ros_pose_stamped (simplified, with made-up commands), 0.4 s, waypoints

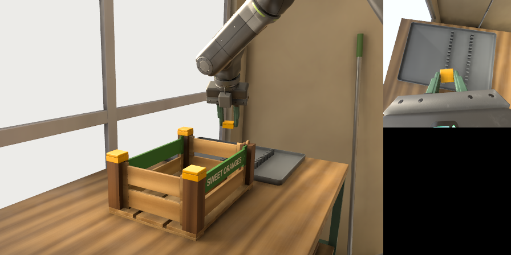R 737 25 140, 33 -26 -91, -62 -79 0, 31. Base. Camera -106 479 331, 91 -36 -22, -37 -93 2
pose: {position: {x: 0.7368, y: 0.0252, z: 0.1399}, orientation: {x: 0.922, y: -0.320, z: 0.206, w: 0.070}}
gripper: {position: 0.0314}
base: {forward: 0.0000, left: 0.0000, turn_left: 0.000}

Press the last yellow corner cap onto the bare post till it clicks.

pose: {position: {x: 0.6396, y: 0.0445, z: 0.1588}, orientation: {x: 0.897, y: -0.386, z: 0.198, w: 0.087}}
gripper: {position: 0.0004}
base: {forward: -0.0001, left: 0.0002, turn_left: 0.000}
